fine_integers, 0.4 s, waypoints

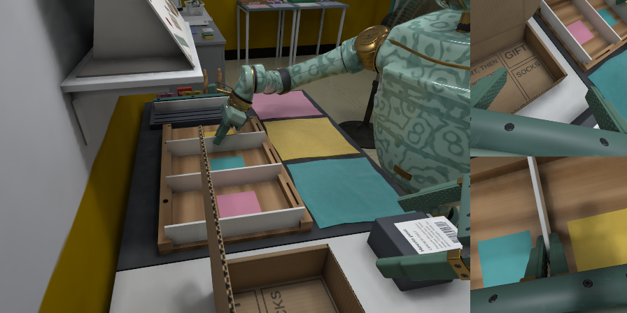R 615 -306 61, 49 -13 -86, -26 -97 0, 5. L 601 273 242, 35 -61 -71, -87 -50 1, 110. Base. Camera 885 407 522, -35 -75 -57, -91 42 -1
61496,-30623,6099,29451,-3932,7960,542,60147,27348,24229,22477,-12939,9239,11000,0,0,0

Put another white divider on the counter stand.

61464,-30581,5694,29454,-3934,7973,43,60127,27368,24236,22476,-12941,9242,11000,1,0,0
